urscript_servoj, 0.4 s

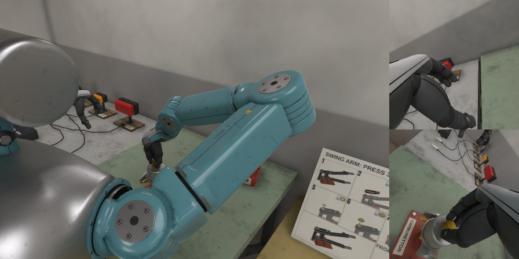R joints 134 38 -124 122 85 -35 36, 456 -73 979, 0 -1 -100, 61 79 0, 16, tips 16 31 124, 21 62 125, 4 62 125. L joints 74 50 -46 122 48 -86 68, 554 201 1042, 22 -24 -95, -97 -13 -19, 70, tips 16 -4 124, 22 -89 125, 4 -89 125. Torso joints 246. Base. Camera -172 -392 1460, 84 26 -47, 30 -95 1
servoj([2.3457, 0.6573, -2.1563, 2.1367, 1.4880, -0.6069, 0.6236]) # right
rq_move(213) # right
set_thumb([0.016, 0.031, 0.124]) # right
set_index([0.021, 0.062, 0.125]) # right
set_middle([0.004, 0.062, 0.125]) # right
servoj([1.2936, 0.8743, -0.7957, 2.1377, 0.8328, -1.5069, 1.1782]) # left
rq_move(69) # left
set_thumb([0.016, -0.004, 0.124]) # left
set_index([0.022, -0.089, 0.125]) # left
set_middle([0.004, -0.089, 0.125]) # left
set_torso([0.246])
set_base([0.000, 0.000, 0.0000])

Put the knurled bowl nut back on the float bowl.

servoj([2.2345, 0.5446, -1.9712, 2.2333, 1.1360, -1.1520, 1.5920]) # right
rq_move(252) # right
set_thumb([0.016, 0.044, 0.120]) # right
set_index([0.021, 0.055, 0.123]) # right
set_middle([0.004, 0.055, 0.122]) # right
servoj([1.2915, 0.8741, -0.7966, 2.1364, 0.8310, -1.5042, 1.1776]) # left
set_thumb([0.016, -0.003, 0.124]) # left
set_middle([0.004, -0.090, 0.125]) # left
set_torso([0.247])
set_base([0.000, 0.000, -0.0001])
